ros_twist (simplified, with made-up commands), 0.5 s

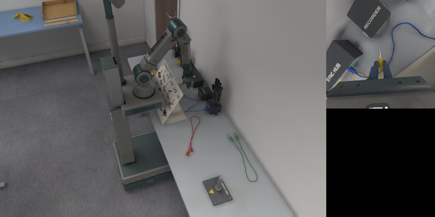R 437 49 89, 13 5 -99, -68 -72 -12, 12. Base. Camera -241 -1377 1465, 21 66 -72, 95 -32 -2

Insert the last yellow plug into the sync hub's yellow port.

twist: {linear: {x: 0.008, y: 0.220, z: 0.007}, angular: {x: -0.16, y: -0.28, z: 0.90}}
gripper: {position: 0.000}
cmd_vel: {linear: {x: 0.000, y: 0.000}, angular: {z: 0.000}}
